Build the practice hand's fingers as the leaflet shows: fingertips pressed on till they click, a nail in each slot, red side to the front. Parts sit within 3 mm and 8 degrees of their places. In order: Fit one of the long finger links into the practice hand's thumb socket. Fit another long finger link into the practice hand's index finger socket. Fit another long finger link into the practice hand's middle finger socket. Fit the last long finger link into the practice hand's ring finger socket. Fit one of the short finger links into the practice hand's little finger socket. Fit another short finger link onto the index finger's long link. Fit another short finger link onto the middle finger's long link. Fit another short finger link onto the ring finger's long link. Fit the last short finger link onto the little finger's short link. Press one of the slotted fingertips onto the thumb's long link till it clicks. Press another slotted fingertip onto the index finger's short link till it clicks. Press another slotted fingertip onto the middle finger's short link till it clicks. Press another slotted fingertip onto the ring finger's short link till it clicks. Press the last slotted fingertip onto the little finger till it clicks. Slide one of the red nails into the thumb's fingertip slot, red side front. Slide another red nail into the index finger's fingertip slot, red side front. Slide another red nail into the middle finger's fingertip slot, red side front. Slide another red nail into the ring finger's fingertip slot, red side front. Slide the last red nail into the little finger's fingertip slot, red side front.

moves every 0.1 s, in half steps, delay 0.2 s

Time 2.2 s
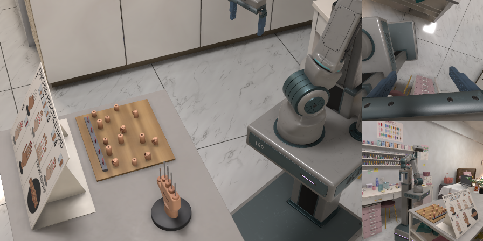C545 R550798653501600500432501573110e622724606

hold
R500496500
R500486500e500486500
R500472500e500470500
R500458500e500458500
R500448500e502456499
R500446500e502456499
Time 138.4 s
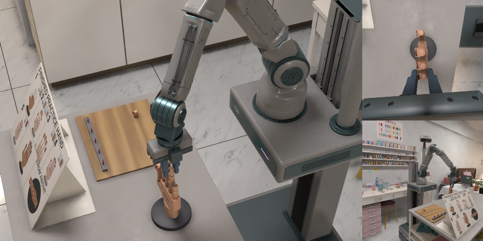C545 R488816513500600501590500544020e523697566

hold
hold
R500514500
R500506500
R500500500
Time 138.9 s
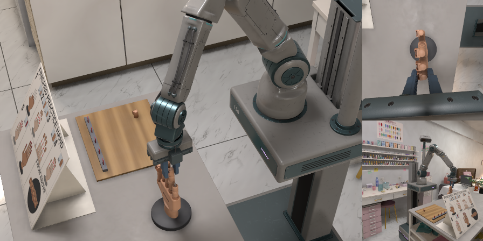C545 R488817513500600501590500544020e522697566

R500498500
R500496500
hold
hold
R500500500
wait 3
R500500500500500500513
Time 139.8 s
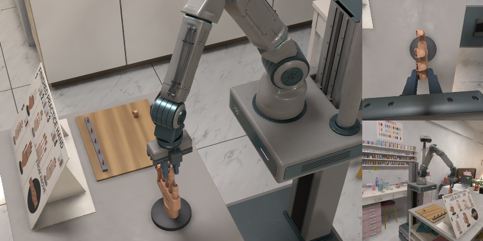C545 R488817513500600501590500543020e522697566

hold
hold
hold
R500494500
R500480500
R497460508498500501500
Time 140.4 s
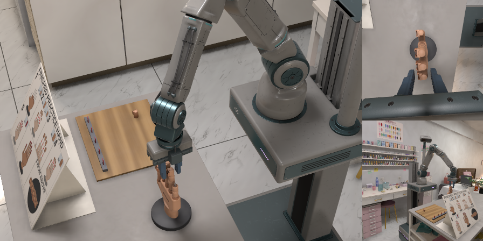C545 R488816513500600501590500543033e523697566

R491440527
R482438555
R473462586500504500500
R465494608500510500500
R462522616500518500500
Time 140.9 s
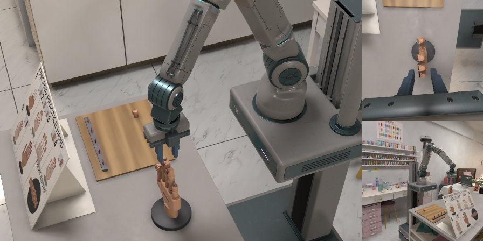C545 R486805520500600500590500543033e530692572

R464538615500530500500e487506537
R466552609502542499500
R465558608502550499500
R466560605500554500500
R467558607500556500500
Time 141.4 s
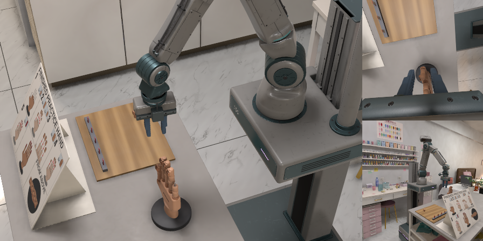C545 R476814551500600500599500515033e529692582

R467558607500556500500
R466560605500556500500
R468560604500556500500e454534538
R467560607501556502500e453536540
R467558607501556502500e453540540
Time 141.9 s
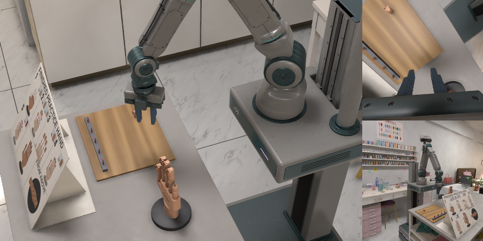C545 R469828575501600500596499471033e520697588

R466560605500554500500e453544540
R466560605500554500500e453548545
R467558602500550500500e457550545
R471552596501542502500e463548544
R476544580501530502500e472544540
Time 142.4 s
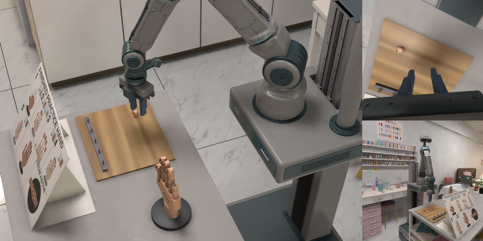C545 R460843602501600499571499429033e508708599

R483528552501518502500e482530528
R490516529e490518516
R495508513502502499500e495508507
R499504507
R499500503500500500500
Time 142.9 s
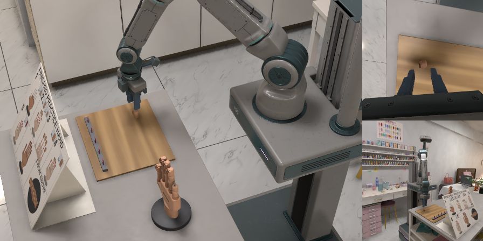C545 R456852617500600500556500417033e502718608

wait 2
R499500498
hold
R499500498
R499500498
hold
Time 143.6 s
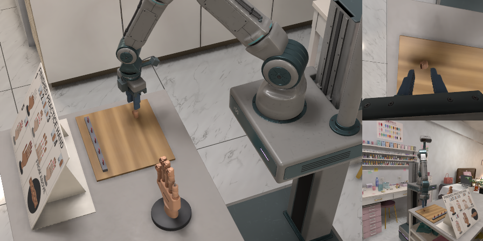C545 R455852617500600500556500417033e501718609

hold
R504512498500502500500
R505524497
R505540496500502500500
R503546496
R502542499
R502530499
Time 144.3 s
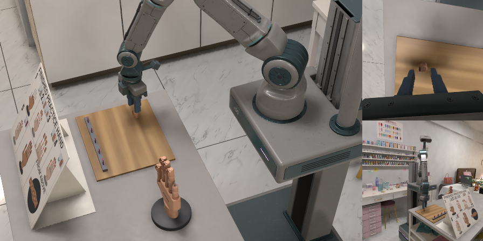C545 R456858617500600500555500416033e498723609

R500516500
R500508500
hold
hold
hold
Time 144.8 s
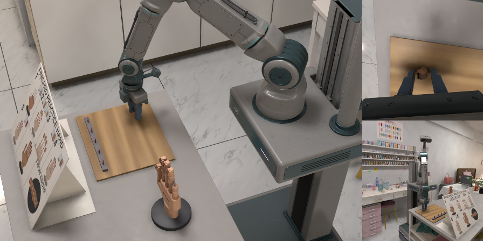C545 R456863617500600500555500416033e495726609

hold
hold
hold
hold
R501500502500500500478
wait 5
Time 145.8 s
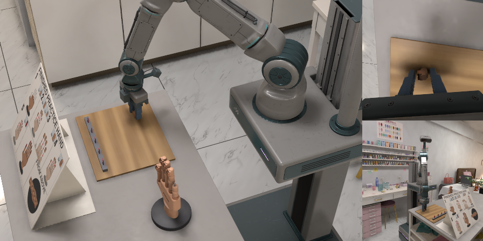C545 R457863617500600500554500416020e495726609

R502492499
R502478499
R502454495
R503428488
R510410469
R518406445e554428461
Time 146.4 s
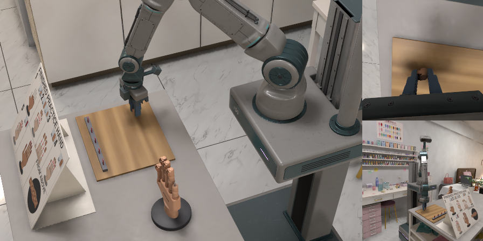C545 R457859617500600500554500416020e498722608

R526416424500498500500e553434453
R529430408500492500500e549442445
R532442400499480498500e547452444
R532446396499468498500e547458451
R532446396500460500500e548460457
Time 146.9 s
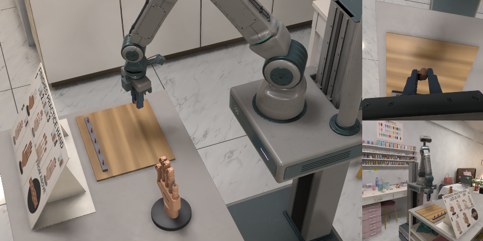C545 R462836599499600500557500418020e513703595

R535444397500452500500e549462463
R532446396500448500500e548468466
R532446396499446498500e547472469
R533446398499446498500e546476471
R533444398500446500500e543478475
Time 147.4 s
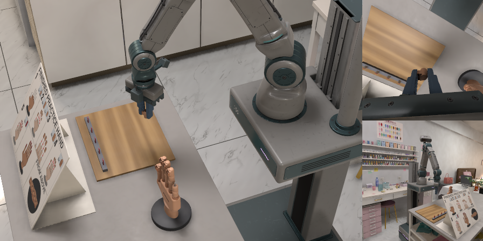C545 R470824576499600500582501443020e523695586

R532446396500448500500
R532448396500448500500
R535456392499446498500
R536466390499446498500
R535478388500448500500
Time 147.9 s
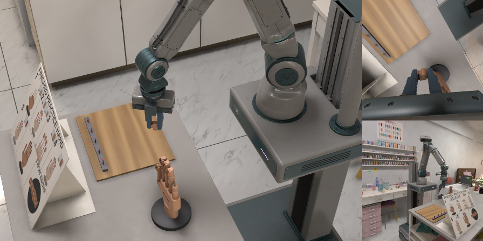C545 R478810549500600500599500486020e534690579

R536490385500450500500
R535498388500454500500e476514469
R534502395499464498500e470518470
R527504416497476499500
R518502445498486501500
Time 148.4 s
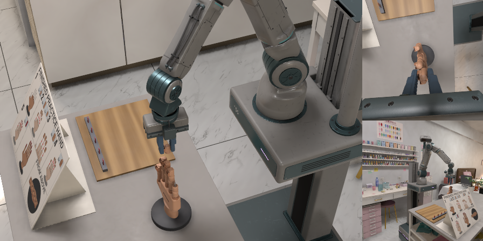C545 R487805521500600501595500531020e533691571

R509502473
R503500488500498500500
R502500495
hold
hold
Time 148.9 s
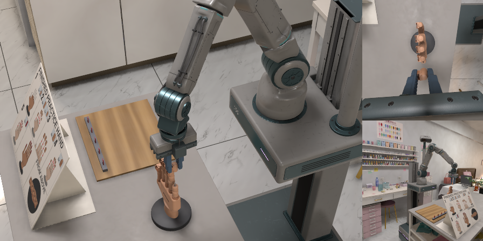C545 R491805508500600500590500543020e530694566

hold
hold
hold
R498512501
R498526501
R498542501
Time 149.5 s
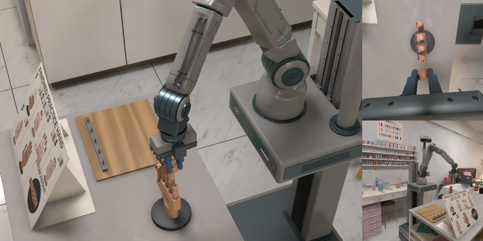C545 R491805507500600500590500543020e529694566

R500550500500502500500
R500548500
R500538500500500500500
R500524500
R500516500
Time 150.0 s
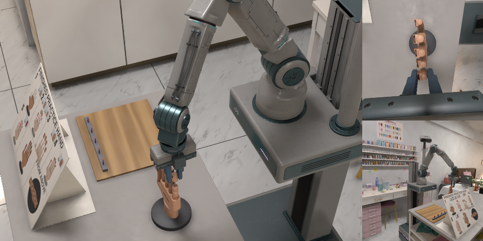C545 R491816507500600500591500542020e524697563

R500514500
R500514500
R499512498
hold
hold
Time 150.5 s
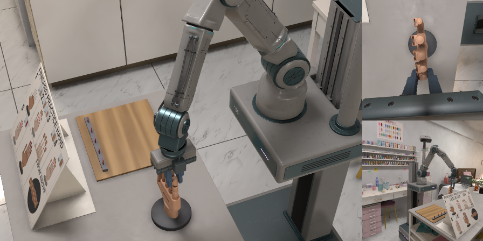C545 R491820508500600501590499543020e522699561

hold
R499508498
R499514498
R499518498
R499522498
R499526498
R499528498
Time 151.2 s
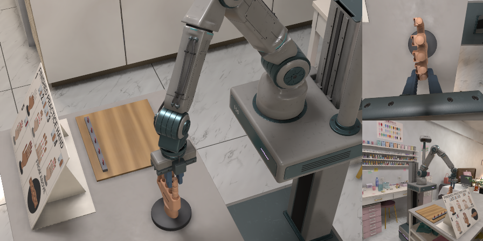C545 R491821508500600501590500543020e521699560

hold
hold
R499514498e490506503
R499506498
R499500498
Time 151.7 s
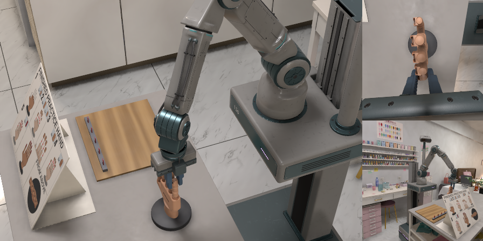C545 R491822508500600501590500543020e521700560

R499496498
hold
hold
R500500500
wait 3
R500500500500500500511
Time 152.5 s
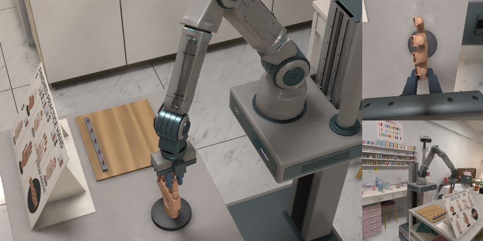C545 R491822508500600501590500543020e521700561

hold
R500498500
R500488500
R500472500
R495444504
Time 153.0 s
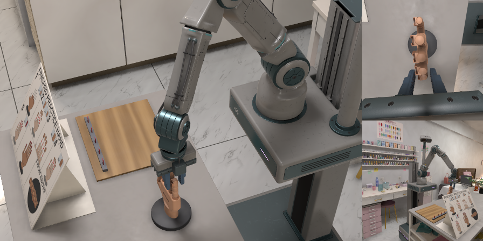C545 R491821508500600501590500543031e521700561

R487422511498500501500
R466424532
R445444553
R428480568
R424512572502502499500e469514533
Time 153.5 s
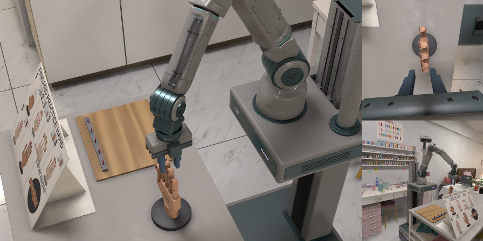C545 R485805513500600499590501543031e528694569

R425538571e451524528
R428554568500504500500
R433564563
R435572560501504502500
R437572559501504502500
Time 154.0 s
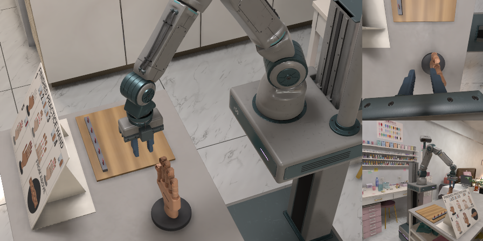C545 R468812529500600500591500541031e520698575

R437572559500504500500
R437572559500504500500
R435572560501506502500e441556526
R436572557
R437572559500504500500
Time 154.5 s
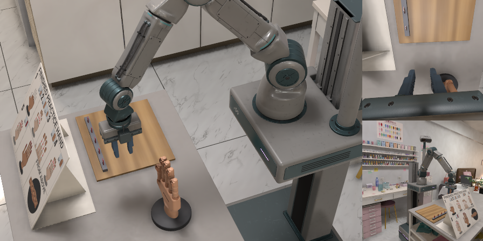C545 R450833546500600500593500537031e502712580

R441570557500504500500
R444566554
R457548540
R474530525
R488514512501502502500
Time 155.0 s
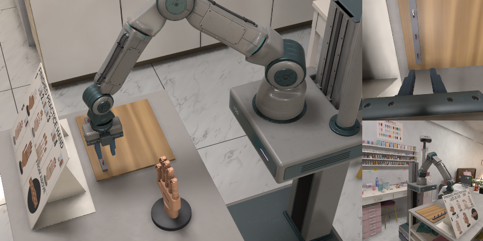C545 R437849558501600500594499535031e492725585

R494506505
R496502502
hold
hold
hold
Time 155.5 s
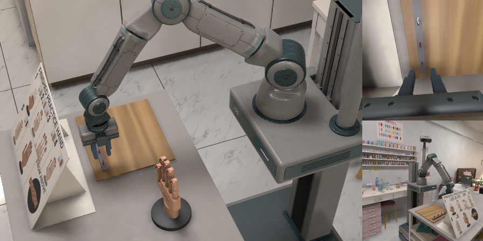C545 R434852561500600500594500534031e489729586

R500508500500500500483
R499516503
R497526504
R497530504
R498528501
R498520501
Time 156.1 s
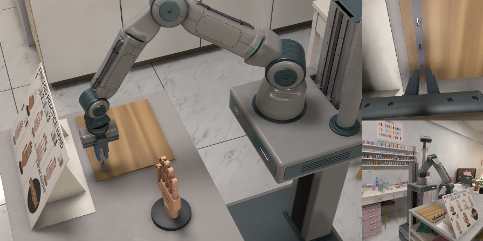C545 R434855561500600500594500534014e488731586

R498510501
hold
R502502499
hold
hold
hold
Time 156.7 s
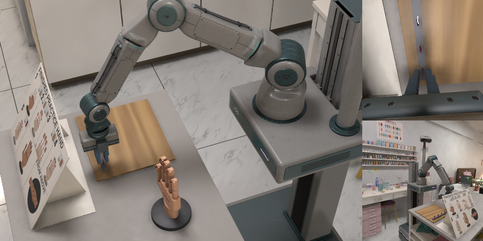C545 R434859562500600500594500534014e486734586

R500500500500500500497
hold
R500500500500500500497
hold
R500500500500500500497
hold
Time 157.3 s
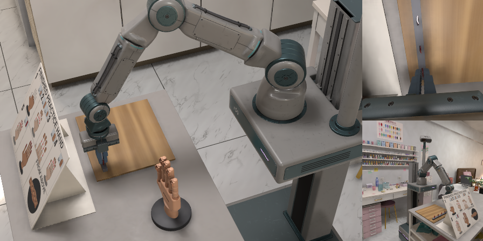C545 R434859562500600500594500534005e486734585

R500492500
R500480500
R502454499e516472515
R505428497e528456518
R511408495e539440512
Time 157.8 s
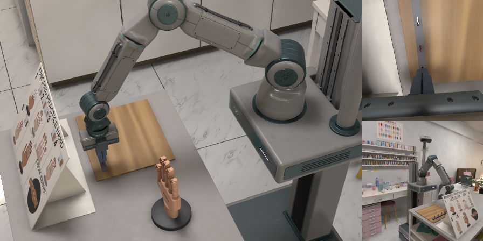C545 R434857561500600500594500534001e487733586

R518400487
R524396482
R534400477499498498500
R539402475499496498500
R540404472500496500500
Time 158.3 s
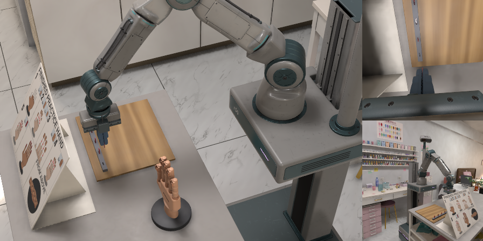C545 R439830558500600500594500534001e499715587

R543406469500494500500
R548410466e562450495
R557422462499496498500e561454493
R567438455500496500500e560458487
R578458445500494500500
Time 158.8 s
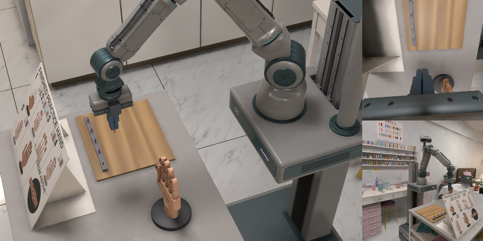C545 R449809551499600500593501538001e512703586

R584480440500494500500
R584494440499494498500
R583502442
R568504452
R546502467500498500500
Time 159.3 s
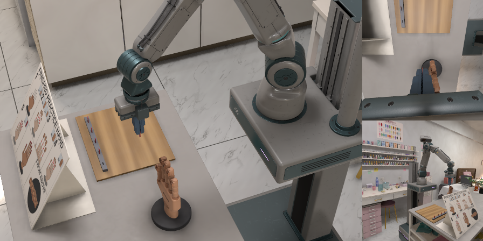C545 R469802537500600500591500542001e527694581

R524502484
R512500492
hold
hold
hold
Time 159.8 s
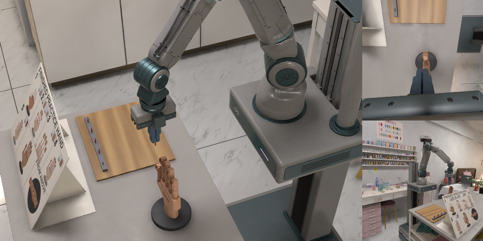C545 R478802530499600500590500543001e532691577

R500500500
hold
R500508500
R500518500
R499534498
R499548498500498500500
R499558498e458522496
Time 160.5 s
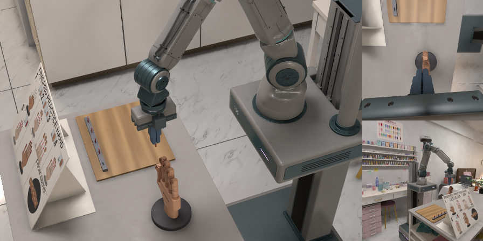C545 R478804530500600500590500543001e531692577

R500562500
R500554500
R502540499
R500524500500500500500
R500512500
